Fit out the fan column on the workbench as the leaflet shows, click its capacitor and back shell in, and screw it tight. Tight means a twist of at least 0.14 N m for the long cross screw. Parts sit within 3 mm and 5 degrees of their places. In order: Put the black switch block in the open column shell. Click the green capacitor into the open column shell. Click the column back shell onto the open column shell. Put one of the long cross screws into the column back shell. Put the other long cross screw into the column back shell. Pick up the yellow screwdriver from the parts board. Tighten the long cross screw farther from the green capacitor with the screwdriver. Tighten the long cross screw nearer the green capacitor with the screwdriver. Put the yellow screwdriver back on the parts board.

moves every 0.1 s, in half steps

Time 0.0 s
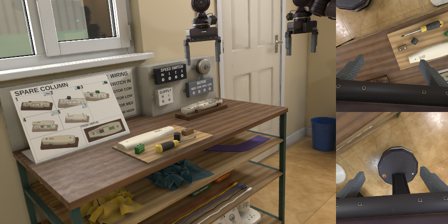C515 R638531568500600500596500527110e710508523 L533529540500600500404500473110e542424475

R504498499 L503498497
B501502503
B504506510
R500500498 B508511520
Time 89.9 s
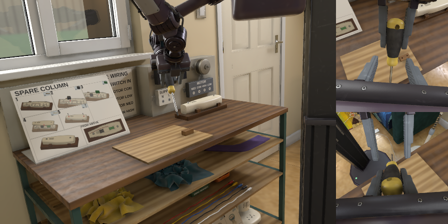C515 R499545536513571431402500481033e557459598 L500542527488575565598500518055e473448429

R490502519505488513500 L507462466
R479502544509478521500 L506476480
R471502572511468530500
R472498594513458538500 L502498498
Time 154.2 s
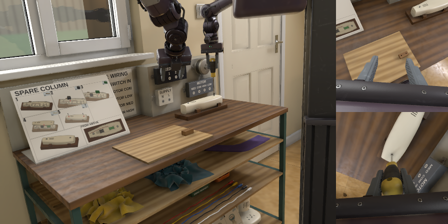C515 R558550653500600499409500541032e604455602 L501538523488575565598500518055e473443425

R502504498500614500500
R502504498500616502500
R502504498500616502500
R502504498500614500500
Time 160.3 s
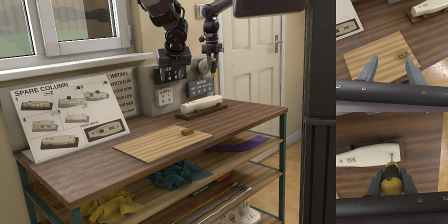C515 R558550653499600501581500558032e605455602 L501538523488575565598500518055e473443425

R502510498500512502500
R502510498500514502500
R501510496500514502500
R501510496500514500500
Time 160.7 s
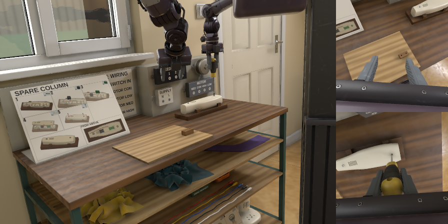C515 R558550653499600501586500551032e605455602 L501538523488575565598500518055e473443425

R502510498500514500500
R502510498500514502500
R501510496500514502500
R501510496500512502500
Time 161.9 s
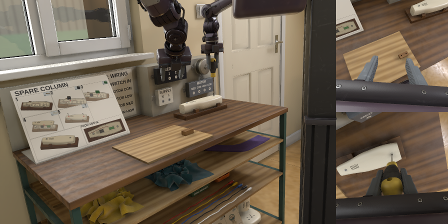C515 R558550654500600501592500539032e605454602 L501538524488575565598500518055e473443424

R503500495502492502500
R503500497500486502500
R503496497500490500500
R501494496
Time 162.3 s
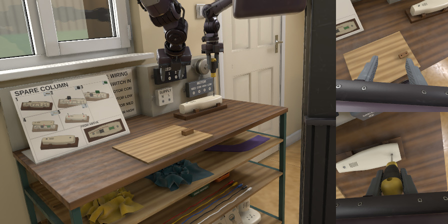C515 R558550653499600501589500545032e606453602 L501538523488575565598500518055e473443424

R503488495
R503482495
R503480495
R503482495
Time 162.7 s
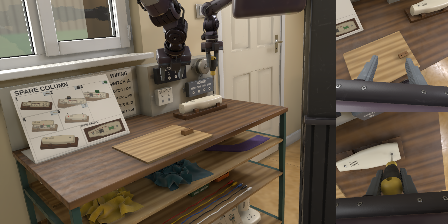C515 R558547653499600501589500545032e606451602 L501538524488575565598500518055e473443424

R503488495
hold
hold
R501486494500496500500
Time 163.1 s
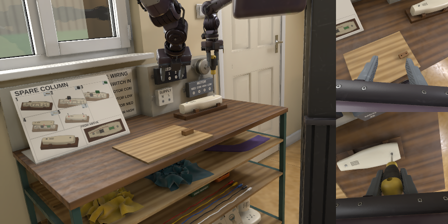C515 R558546653499600501589500545032e606451602 L501538524488575565598500518055e473443424

R497476486498492500500
R486478462496482499500
R474488436492470500500
R460494413490460500500
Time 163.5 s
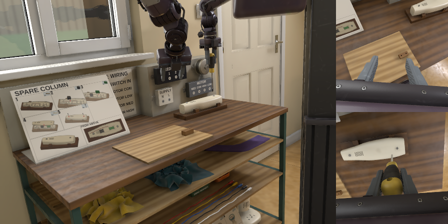C515 R555543648500600499584501554032e607449602 L501538524488575565598500518055e473443424

R451496398488454501500
R447496391484446502500
R449498390480442502500
R456500405482444504500e470532505
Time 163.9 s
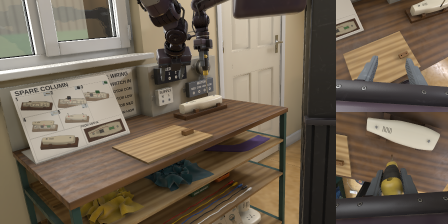C515 R542542623502599486552511584032e605454602 L501538523488575565598500518055e473443424

R464498420483448508500e471508506
R462496422484448510500e467504507
R457500409478438513500e457510508
R448498395473426518500e448516505
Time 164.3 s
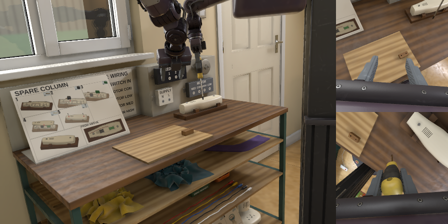C515 R533543605504596473510526596032e598455603 L501538524488575565598500518055e473443425

R447498389472420523500e444512504
R446500387471418527500e437502504
R445498389470420531500e429492503
R447498391469424534500e432496497
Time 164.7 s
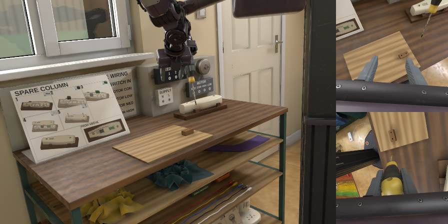C515 R521543580508589456447542574032e585456604 L501538523488575565598500518055e473443425

R450498392469430538500e432508497
R449500390471434537500
R447500391474440539500
R447500391474446539500
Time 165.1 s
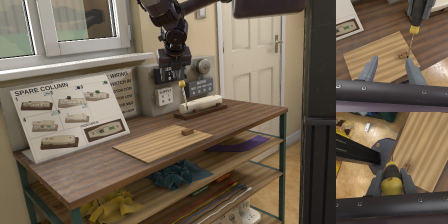C515 R509543556511580441409532527032e570459602 L501538524488575565598500518055e473443425

R451500398475452536500
R456500411477458534500
R470498439482468529500
R487498468486476521500
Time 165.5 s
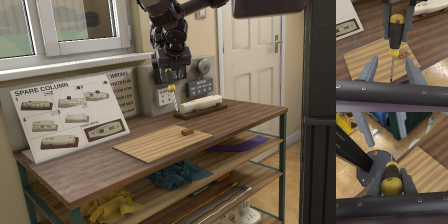C515 R499544537513572432401509491032e559463598 L501538523488575565598500518055e473443425

R497498486492488512500
hold
hold
R503498497500500500500
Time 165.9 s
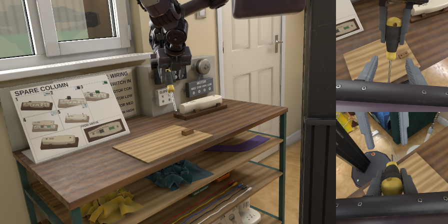C515 R498544536513570430401503486032e558463597 L501538524488575565598500518055e473443425

L500500500
R502498498 L496512511
L493526524
L494534530
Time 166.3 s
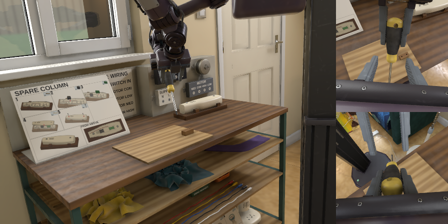C515 R498544536513570430401503485032e558463597 L500541526488575565598500518055e473446428

L495534532
L496532528
L497528523
L500516510
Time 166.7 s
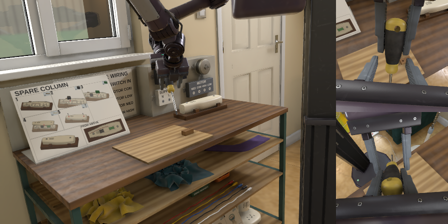C515 R498544536513570430401503485032e558463597 L499549534488575565598500518055e474452435

hold
hold
L502498498502500500460
L500498498502500500460
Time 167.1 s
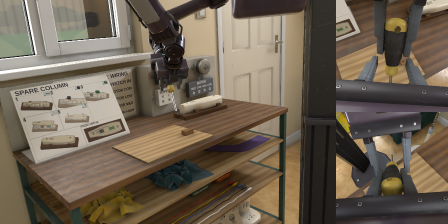C515 R498543536513570430401503485032e558463597 L499549534488575565598500518055e474452435

L500500498500500500460
L502500498500500500460
L503498497500500500466
hold
